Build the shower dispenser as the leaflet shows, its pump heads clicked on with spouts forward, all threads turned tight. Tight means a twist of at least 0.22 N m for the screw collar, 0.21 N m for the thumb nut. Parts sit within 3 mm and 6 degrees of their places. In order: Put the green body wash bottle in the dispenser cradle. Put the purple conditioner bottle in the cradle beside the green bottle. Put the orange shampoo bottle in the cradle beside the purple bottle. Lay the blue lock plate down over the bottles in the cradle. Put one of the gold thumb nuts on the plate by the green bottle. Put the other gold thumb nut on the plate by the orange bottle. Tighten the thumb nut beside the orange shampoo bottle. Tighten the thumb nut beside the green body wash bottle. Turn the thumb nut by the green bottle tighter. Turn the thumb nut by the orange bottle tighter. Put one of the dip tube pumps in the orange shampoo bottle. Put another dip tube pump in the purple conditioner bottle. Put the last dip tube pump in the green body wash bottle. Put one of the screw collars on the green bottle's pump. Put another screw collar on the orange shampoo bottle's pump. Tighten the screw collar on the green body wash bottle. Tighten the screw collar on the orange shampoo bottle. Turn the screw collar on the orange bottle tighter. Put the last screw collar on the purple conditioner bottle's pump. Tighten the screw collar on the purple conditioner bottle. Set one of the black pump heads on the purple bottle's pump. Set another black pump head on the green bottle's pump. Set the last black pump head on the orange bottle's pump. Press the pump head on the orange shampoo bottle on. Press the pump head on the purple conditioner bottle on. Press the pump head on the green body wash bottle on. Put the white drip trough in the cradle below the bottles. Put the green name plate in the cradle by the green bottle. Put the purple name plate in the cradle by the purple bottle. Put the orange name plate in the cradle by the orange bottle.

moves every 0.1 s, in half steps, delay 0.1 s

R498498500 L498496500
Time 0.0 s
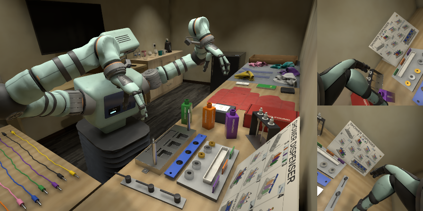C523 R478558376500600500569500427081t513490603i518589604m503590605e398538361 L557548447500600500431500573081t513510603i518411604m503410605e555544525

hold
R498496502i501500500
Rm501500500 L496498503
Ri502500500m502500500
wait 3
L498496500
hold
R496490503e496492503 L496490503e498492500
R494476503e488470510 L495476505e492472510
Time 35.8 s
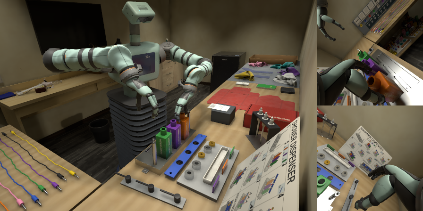C523 R486565392500600501571500430067t513500605i520579605m506579606e398524433 L522595445500600502557499582066t513500605i520422606m506422605e566556529

L548476505
L570524505
L576548506500500498500
L566552506
L547554503498500498500
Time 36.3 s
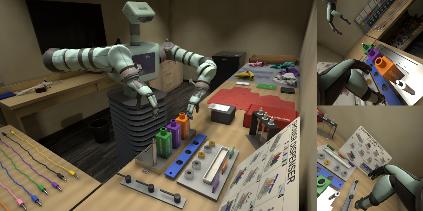C523 R486565392500600501571500430067t513500605i520579605m506579606e399524433 L537599446500600502557498582066t513500605i520421606m506422605e569558533

L531556504
L517556505
L509552502500500498500
L503544504
L501534504
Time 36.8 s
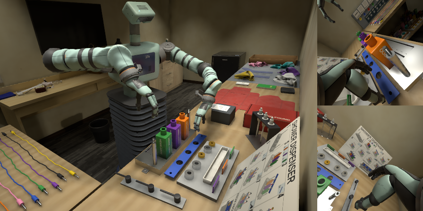C523 R485565392500600501571500430067t513500605i520579605m506579606e398524433 L544615446501600501557498582066t513500605i520421606m506422605e567568536

L500518502
hold
L499496504
hold
hold
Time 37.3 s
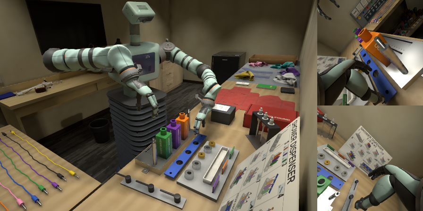C523 R486565392500600501571500430067t513500605i520579605m506579606e398524433 L544618446501600501557498582066t513500605i520421606m506422605e566569536

hold
Lt500501500i499498500m499504499
Lt500505500i497495500m498520493
Lt500508499i495492499m499537475
Lt500509499i494492498m500535462
Lm502521466
hold
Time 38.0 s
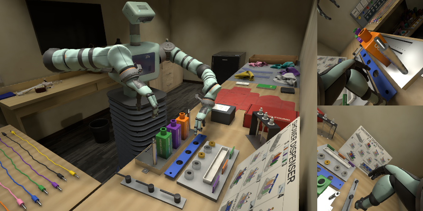C523 R486565392500600501571500430067t513500605i520579605m506579606e398524433 L544618446501600501557498582059t513507604i515414605m504457583e566569536

Lm500501493
Lt500501500m500500497
hold
hold
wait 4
L500520502
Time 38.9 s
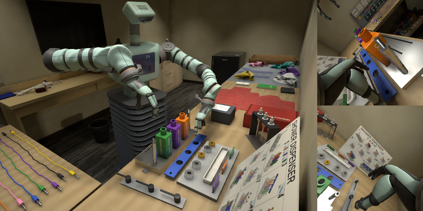C523 R486565392500600501571500430067t513500605i520579605m506579606e398524433 L544618446501600501557498582061t513511603i513411604m505463562e566569536

L500540502500502500500
L499546504
L499540504
L498530502
L500518502498500500500
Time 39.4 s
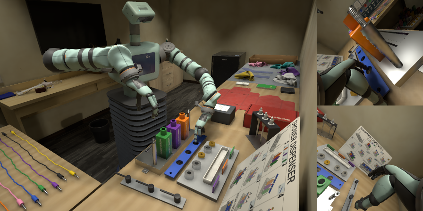C523 R486565392500600501571500430067t513500605i520579605m506579606e398524433 L544629446501600502558498581061t513511603i513411604m505463562e563574535

hold
hold
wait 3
Lt500495501i500509501
Lt500494501i500510501
Lt500494501i500509501
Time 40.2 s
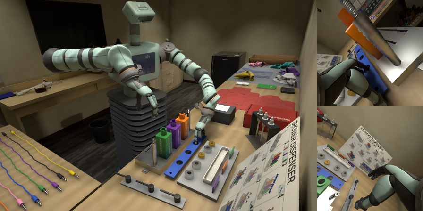C523 R486565392500600501571500430067t513500605i520579605m506579606e398524433 L544631446501600501558499581059t513510603i513413604m505463562e562575535

Li500507501
Li500502501
Lt500498500
Lt500492502i500512500
Lt500476502i501529497m500500497
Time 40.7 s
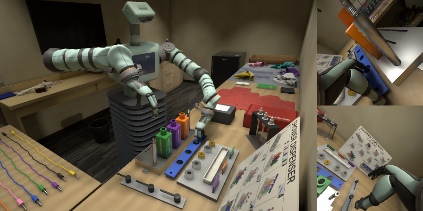C523 R486565392500600501571500430067t513500605i520579605m506579606e398524433 L544631446501600501558499581049t513504605i513421606m505463562e562575535

Lt501460499i503542491
Lt502457498
Lt503456496i505541489m500500497
hold
Lt502457496m500500497
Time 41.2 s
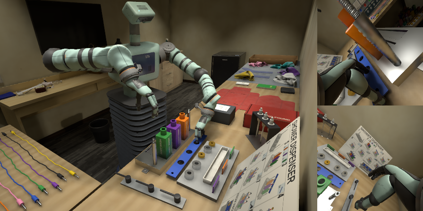C523 R485565392500600501571500430067t513500605i520579605m506579606e398524433 L544630446501600501558499581046t513503605i513426605m505463559e562575535

Lm500500497
hold
hold
R512496522500498500500t500499500i500501500m500501500 Lt503457496m500500498
R527496544500496500500
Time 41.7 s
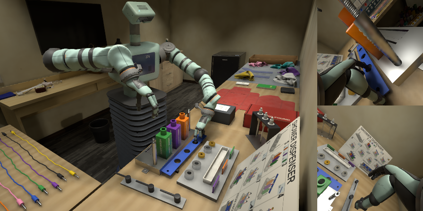C523 R486565393500600501571500430067t513500605i520579605m506579606e399524433 L544630446501600501557499582045t513502605i520426606m505463555e562575535

R540496564500492500500e525494493 L499494504
R552496580498490500500e533494492 L499486504
R556494591500490500500e539496491 L499470504t503457496m500499499
R556496593500488500500e549496491 L499454504
R558496591500488500500 L500430502
